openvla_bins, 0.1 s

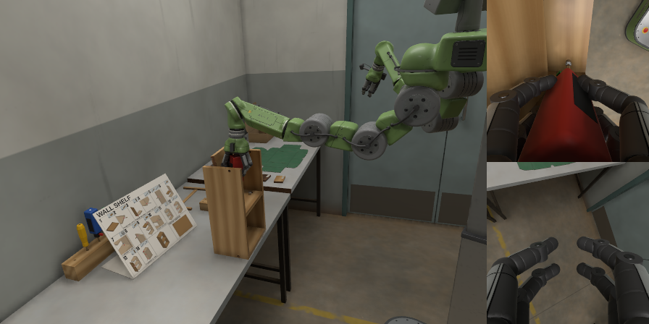R 672 -376 1798, -1 64 77, 62 -60 51, 21, tips 19 -19 147, 18 19 147, -18 19 147, -18 -18 147. L -26 48 1305, 0 96 29, 93 11 -35, 22, tips 20 17 144, 18 -20 146, -18 -16 144, -18 15 144. Base. Camera 862, -8 -93 -35

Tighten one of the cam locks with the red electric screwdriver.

128 128 128 128 128 128 43 128 128 128 128 128 128 128 128 128 128 128 128 128 129 128 128 128 128 14 128 128 128 128 128 128 128 128 128 128 128 128 128 128 128
